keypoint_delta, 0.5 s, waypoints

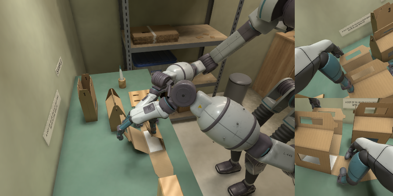R -3 697 645, 13 86 -49, -97 2 -24, 20, tips 26 30 132, 26 86 133, 9 54 91. L -37 548 474, -20 98 5, 95 18 26, 115, tips 21 10 153, 30 -125 155, 6 -127 155. Base. Camera 697, 0 62 78, 100 0 0

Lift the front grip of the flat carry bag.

R499509499507501504498502501t499499501i499502502m500500500 L513500504496495497522510504t500492502i500509500m500504500 B500500500
